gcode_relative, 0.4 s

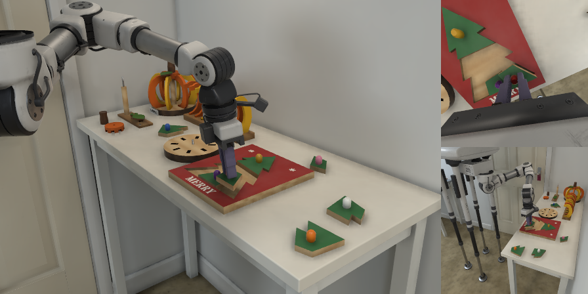R 637 -3 60, 11 -1 -99, -9 -100 0, 14. Base. Camera 285 -759 450, 37 85 -38, 91 -42 -4

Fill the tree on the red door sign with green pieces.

G91 G1 X0.5 Y0.1 Z-5.2 A0.0 B0.0 C0.0 S0.0
